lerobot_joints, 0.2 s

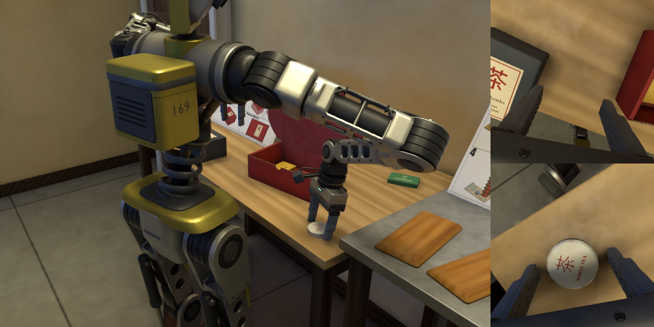R joints 43 67 -87 124 61 -68 -88, 240 -239 819, -14 9 -99, 53 85 0, 82. L joints 97 50 -113 105 90 -72 51, 431 229 957, 0 0 -100, -6 -100 0, 68. Torso joints 485. Base. Camera -640 -742 1461, 69 59 -42, 65 -76 -1
{"right_j1.pos": 43.3, "right_j2.pos": 67.2, "right_j3.pos": -87.3, "right_j4.pos": 124.4, "right_j5.pos": 60.9, "right_j6.pos": -67.7, "right_j7.pos": -87.6, "right_grip.pos": 74, "left_j1.pos": 97.0, "left_j2.pos": 50.2, "left_j3.pos": -113.2, "left_j4.pos": 105.2, "left_j5.pos": 89.7, "left_j6.pos": -71.6, "left_j7.pos": 51.0, "left_grip.pos": 62, "t1.pos": 485.4, "forward.pos": 0.0, "left.pos": 0.0, "turn_left.pos": 0.0}

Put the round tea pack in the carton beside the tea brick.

{"right_j1.pos": 43.1, "right_j2.pos": 67.0, "right_j3.pos": -87.4, "right_j4.pos": 124.2, "right_j5.pos": 60.6, "right_j6.pos": -67.5, "right_j7.pos": -87.4, "right_grip.pos": 74, "left_j1.pos": 97.0, "left_j2.pos": 50.2, "left_j3.pos": -113.2, "left_j4.pos": 105.2, "left_j5.pos": 89.7, "left_j6.pos": -71.6, "left_j7.pos": 51.0, "left_grip.pos": 62, "t1.pos": 485.5, "forward.pos": 0.0, "left.pos": 0.0, "turn_left.pos": 0.0}
